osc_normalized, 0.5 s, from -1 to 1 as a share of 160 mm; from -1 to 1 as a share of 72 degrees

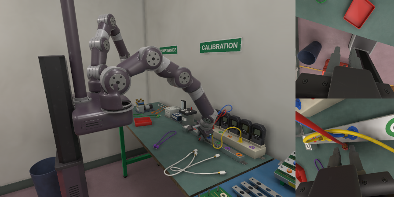R 572 -108 39, 26 52 -81, -1 -84 -54, 23. L 295 396 303, 0 0 -100, 10 -99 0, 23. Base. Camera -95 -831 533, 40 88 -25, 90 -42 -5

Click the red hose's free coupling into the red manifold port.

[0.022, 0.030, -0.057, -0.001, -0.002, 0.002, 0.52, 0.000, 0.000, 0.000, 0.000, 0.000, 0.000, 0.52, 0.000, 0.000, 0.000]
